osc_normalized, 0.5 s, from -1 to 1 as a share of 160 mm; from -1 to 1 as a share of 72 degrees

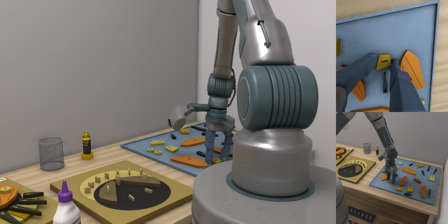R 486 -174 20, 3 10 -99, 23 97 10, 37. Base. Camera -499 519 472, 86 -46 -24, -47 -88 0

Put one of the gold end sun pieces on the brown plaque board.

[-0.001, 0.001, -0.009, 0.000, 0.000, 0.000, 0.18, 0.000, 0.000, 0.000]
